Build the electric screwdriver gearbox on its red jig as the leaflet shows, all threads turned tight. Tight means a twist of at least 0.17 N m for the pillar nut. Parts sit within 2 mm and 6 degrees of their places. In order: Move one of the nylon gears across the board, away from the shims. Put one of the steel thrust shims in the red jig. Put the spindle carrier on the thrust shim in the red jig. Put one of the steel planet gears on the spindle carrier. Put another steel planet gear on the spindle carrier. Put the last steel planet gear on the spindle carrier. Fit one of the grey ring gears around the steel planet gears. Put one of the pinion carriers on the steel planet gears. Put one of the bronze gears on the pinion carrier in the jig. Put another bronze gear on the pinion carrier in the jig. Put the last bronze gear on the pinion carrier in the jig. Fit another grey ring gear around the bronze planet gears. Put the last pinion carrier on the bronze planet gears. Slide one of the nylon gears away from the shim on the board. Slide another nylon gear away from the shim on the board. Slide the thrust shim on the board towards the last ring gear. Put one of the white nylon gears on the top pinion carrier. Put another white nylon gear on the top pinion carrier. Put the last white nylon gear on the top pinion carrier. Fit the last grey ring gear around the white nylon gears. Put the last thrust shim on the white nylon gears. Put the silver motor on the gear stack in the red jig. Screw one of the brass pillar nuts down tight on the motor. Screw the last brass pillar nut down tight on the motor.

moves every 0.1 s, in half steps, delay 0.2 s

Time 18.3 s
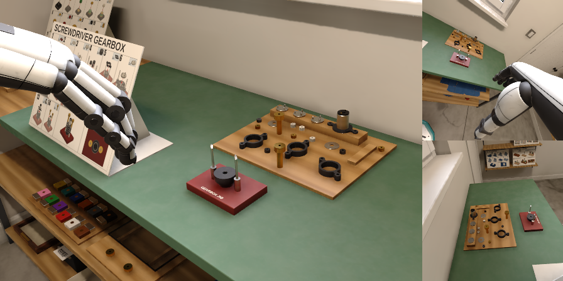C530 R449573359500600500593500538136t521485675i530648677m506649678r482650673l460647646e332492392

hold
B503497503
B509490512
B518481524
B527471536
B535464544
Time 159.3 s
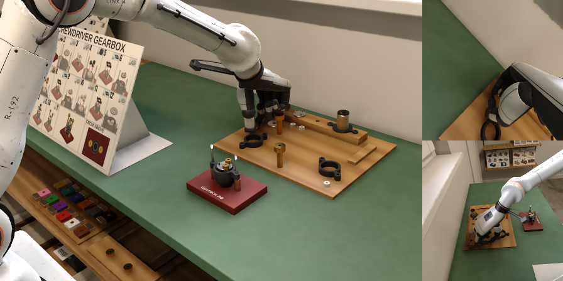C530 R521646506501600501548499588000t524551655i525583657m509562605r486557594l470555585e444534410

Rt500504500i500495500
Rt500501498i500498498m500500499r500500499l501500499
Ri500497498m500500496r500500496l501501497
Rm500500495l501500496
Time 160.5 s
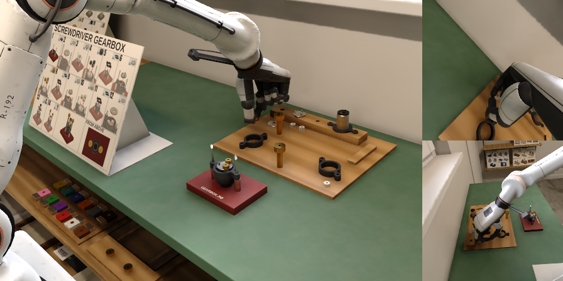C530 R521639506501600501548499587000t524552654i526579657m509562598r486558587l470557579e442532408

hold
R495482484500498500500t501504498i501496497m500500499r499500499l500500499
R488464466t501507497i501494496m500501497r499501497l500501497
R478456439502496501500t501508497i502493496m500500496r500501496
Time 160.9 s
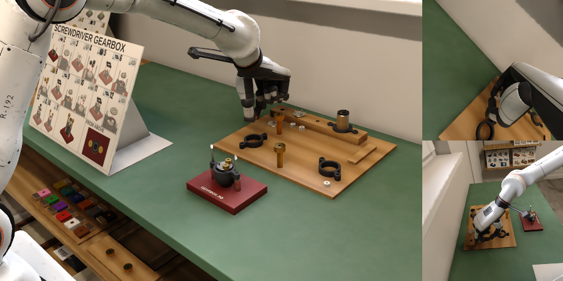C530 R521639506501600501548499588000t524552654i526579657m509562598r486558587l470557579e442532408

R469462420502494501500m500500496r500501496l501501497
R466466411500494500500i501493496m500500496r500501496l501501497
R463470409499494502500m500501497l500501497
R464476407498494503500m500501497r500502498
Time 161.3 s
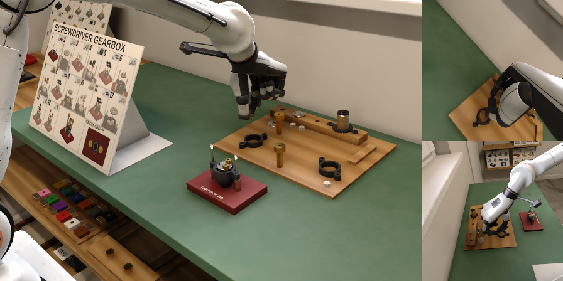C530 R517632496501600501546498589000t525552655i526579657m509562594r486559584l469558576e435525398

R462476406498494503500
R463474404496494502500
R462474406496492502500
R462478406498492503500
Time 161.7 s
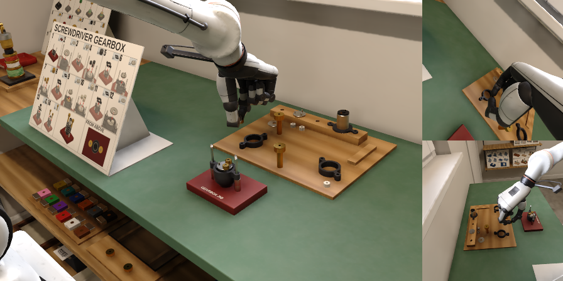C530 R509625475501600502542497591000t525552655i526579657m509563590r486561580l469559573e424519385

R464482410498494503500
R467490416496494502500
R471500424
R480518449498496503500
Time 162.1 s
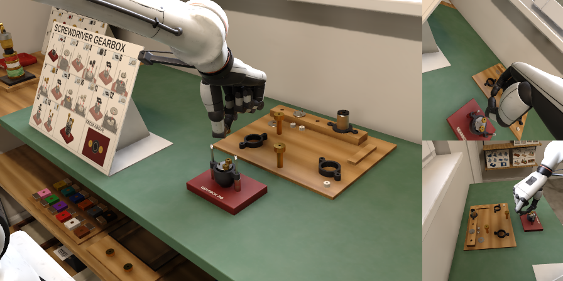C530 R501621455502600503538497592000t525552655i526579657m509563589r486561580l469559573e410516374

R492534477
R498544493
R498540499496500502500
R498524499
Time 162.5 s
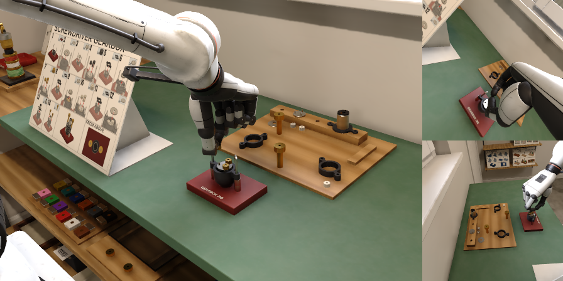C530 R496624444501600502536497593000t525552655i526579657m509563589r486561580l469559573e405516371

hold
hold
hold
R501500498t500509496i502491496
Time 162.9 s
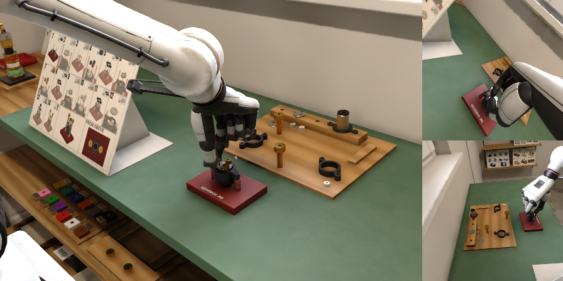C530 R496629444500600501536499593000t525552655i526579657m509563589r486561580l469559573e408516372

R501502498t501514493i503487493
R501506498t501515493i503486492
R500508500t501516492i502485491r499500499
R498506499
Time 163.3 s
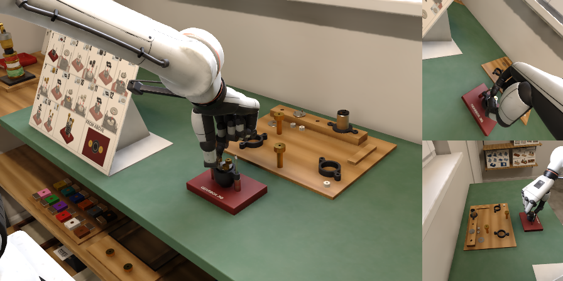C530 R496630443500600501536499593000t525553655i527579657m509563589r486561580l469559573e408516372

hold
hold
Rt501512495i502489494m500501499r500501499l500501499
R500500500t500507497i501493496
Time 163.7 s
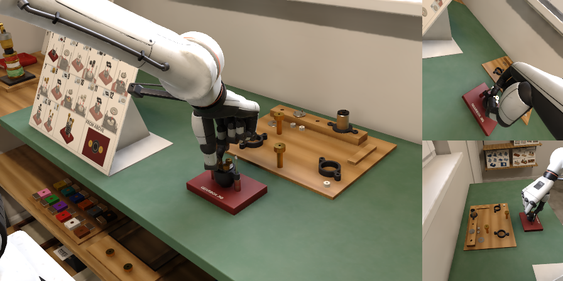C530 R496631443500600501536499593000t524553655i526579657m509563589r485561580l469559573e408516373

R500504500
R500508500
hold
R498502499
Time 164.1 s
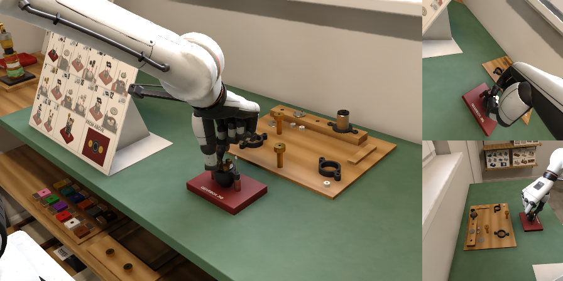C530 R496632443500600501536499593000t524553655i526579657m509564588r486561579l468560572e409516373

Rt501509496i502491495m500500501
Rt501510496i502490495
Rt501508497i502492496
Rt500503499i500497499m500500499
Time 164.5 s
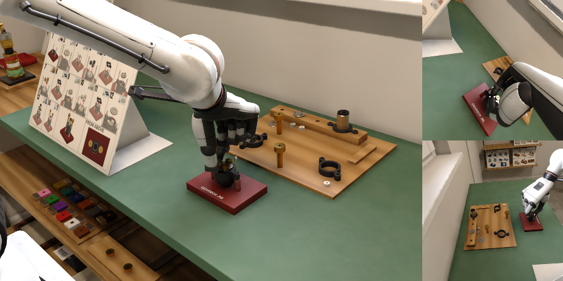C530 R496632443500600501536499593000t524553655i526579657m509564589r486561579l468560572e409516373

R500500500t500499500i500501500m500500499
Rt500498500
Rt500497500i500502500
Rt500497500i499503500
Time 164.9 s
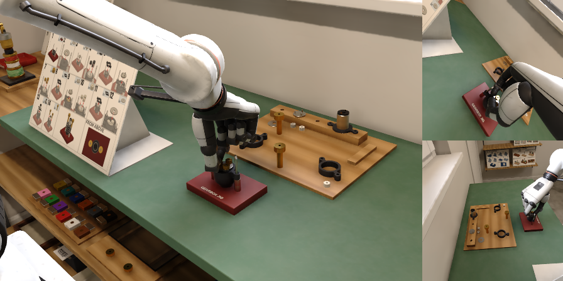C530 R496632444500600501536499593000t524553655i526579657m509564588r486561579l468560572e409516373

Ri499504500m500498506r500498505l501498505
Rm500499508l500499505
Ri500501499m500499508r500497510l501498505
Ri500500499m500501506r500499506l502497505
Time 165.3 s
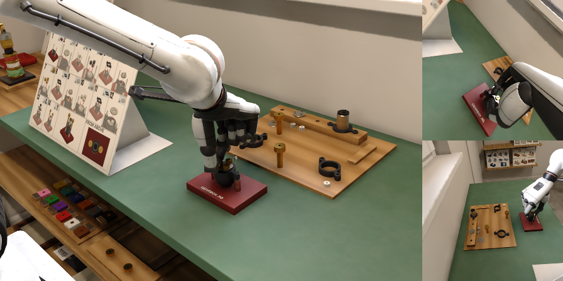C530 R496632444500600501536499593002t524550655i525583657m509564590r486561580l468559573e409516373

R498494499m500501505r500500505l502497505
R498476499m500500503r500500503l500501504
R501456498m499500503r500500503l500500503
R506446499500502500500m499500503l500500503
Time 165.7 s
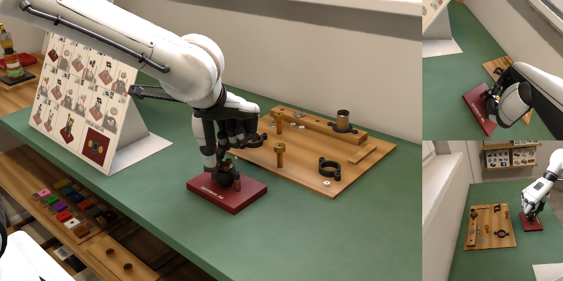C530 R496631444500600501536499593003t524549655i525584657m509563600r486558590l470555581e409516373

R514452501500504500500m500500503r500499502
R544470505500508500500m500500503
R575490510500514500500t501497500i500502500r500499501
R596508511499518502500t500492500i499508500m500499502
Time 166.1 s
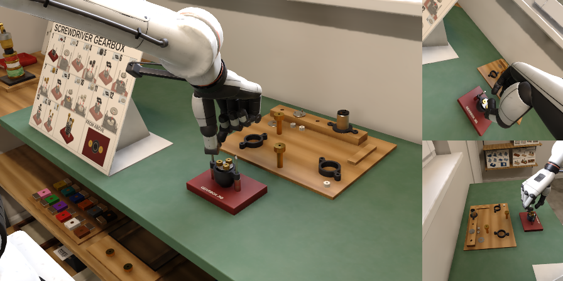C530 R498622444501600501537499593003t524549655i525585657m509563603r486558593l469556584e405516371

R602516513500520500500t499487500i498513500
R605522512501520498500t499486502i498514500
R603522511502520497500t499490502
R601524511501520496500t500495500
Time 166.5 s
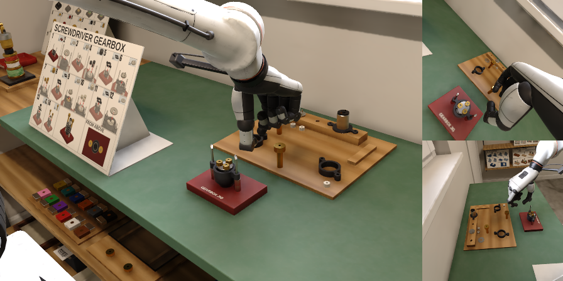C530 R519623446499600500550500587018t524539655i524595657m509562605r486557594l469556584e419517377

R598524512501520496500
R596528511501518496500t500500498
R590532509501518496500
R564536507501514496500
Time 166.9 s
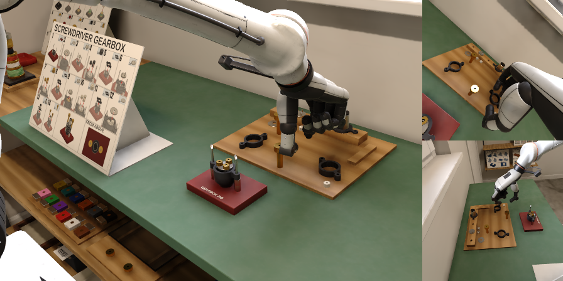C530 R541628449499600500562500579028t523532655i523601657m509562605r486557594l469556584e436522384

R536534504
R516522502501504496500
hold
hold
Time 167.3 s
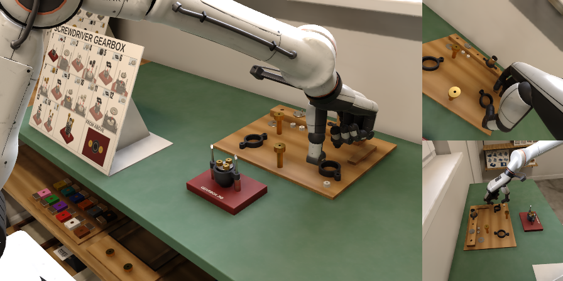C530 R553635450499600500567500574028t523532654i523601657m509562605r486557594l469556584e448528388

hold
R497514500
R500530500
R500538500
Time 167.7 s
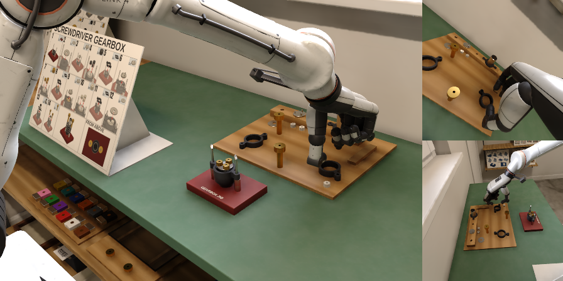C530 R554636450500600500568499573028t523532654i523601657m509562605r486557594l469556584e448529388

R498534499
R498526499
R498518499
hold
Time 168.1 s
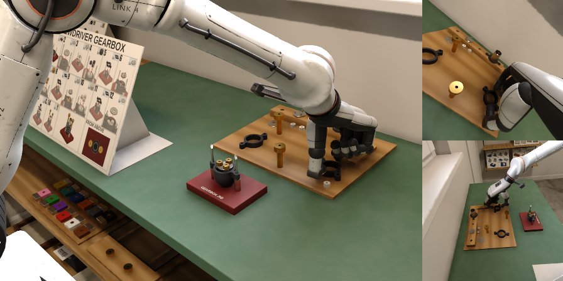C530 R554644450500600500568500573028t523532654i523601657m509562605r486557594l469556584e451530389

hold
R498498499
Rt501505500i501497500
Rt501508500i501495500
hold
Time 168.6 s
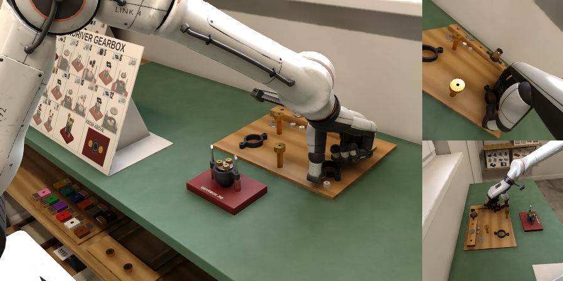C530 R554646450501600501568499573028t523532654i523601657m509562605r486557594l469556584e452531390

Rt500501500i500498499
Rt500503499i501495498m500500497r500500498l501500498
Rt500506498i501492497m500499495r500500496l501501496
Rt500508497i501492497r500500496
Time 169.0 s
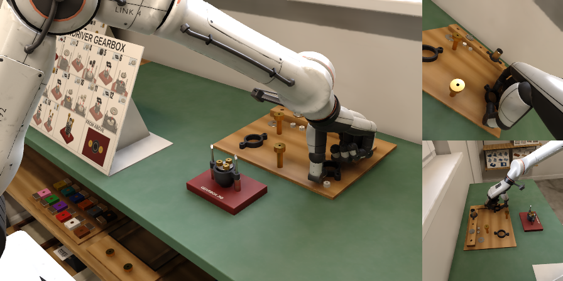C530 R554646450501600501568499573023t524536655i524599657m509562605r486557594l469556584e452531390

R498490499t501508497i501492497m500500495r500500496l501501496
R498478499m500500495r500500496l501501497
R498464499r500501496l501501497
R498460499m500500496r500501496l500501497
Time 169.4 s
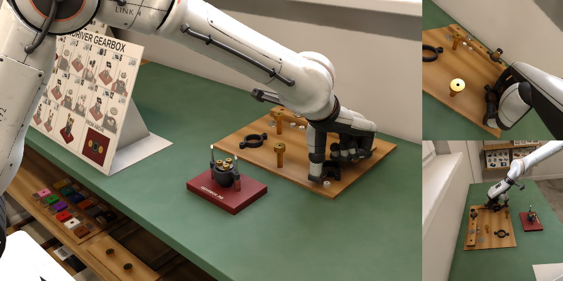C530 R554646450501600500568499573021t524537654i524598656m509561601r486557590l470557581e452531390

R500474500m500500496r500501496l500501497
R500490500
Rm500501496r500501497l500501497
hold
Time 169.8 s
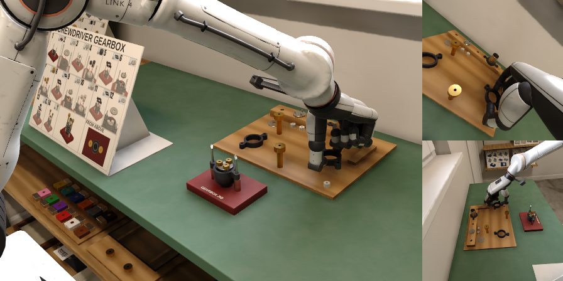C530 R554639450501600501568499573021t524537654i524598656m509561594r486558584l470558576e449529389

R496494499t500508498m500502498r499502498
R485482497500496500500
R469466495500492500500
R445458490500486500500m500501499r500502499l500500499
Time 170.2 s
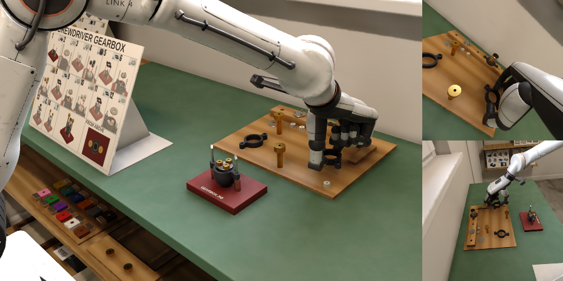C530 R554639450501600500568499573022t524537654i524598656m509563590r486559581l469559573e449529389

R422458488500480500500
R412462485502478501500
R407466485500478503500
R406470483500476503500
